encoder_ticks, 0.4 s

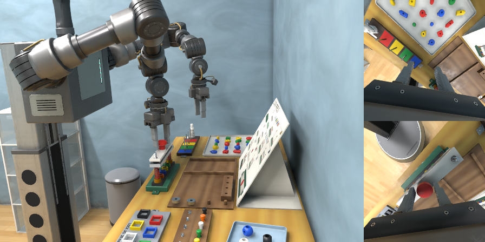R joints 113 -6 -122 118 -49 6 -117, 382 -12 140, 0 0 -100, 55 84 1, 46. L joints 109 38 -115 112 -72 9 11, 493 278 182, 0 0 -100, 49 -87 0, 54. Torso joints 720. Base. Camera 687 -1191 502, -18 96 -23, 98 17 -6
3339,1978,657,3388,1490,2113,712,46,3291,2481,738,3320,1224,2153,2178,54,720,0,0,2048

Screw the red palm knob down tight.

3355,1969,640,3390,1514,2118,430,9,3292,2481,739,3320,1224,2153,2178,54,720,0,0,2048
